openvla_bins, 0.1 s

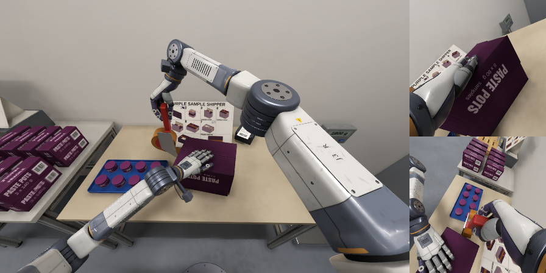R -150 -77 536, 15 88 45, -97 5 22, 17, tips 14 35 124, 22 65 125, 5 69 123, -12 63 121, -28 65 110. L -26 166 622, 24 50 83, -60 75 -28, 29, tips 56 -104 74, 27 -142 97, 5 -153 102, -17 -144 98, -40 -123 85. Base. Head 0 43. Camera 688, 0 -73 -68

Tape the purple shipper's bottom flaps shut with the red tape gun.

122 127 128 131 114 143 3 128 128 128 128 128 128 128 128 128 128 128 128 128 128 128 128 128 128 128 128 128 37 128 128 128 128 128 128 128 128 128 128 128 128 128 128 128 128 128 128 128 128
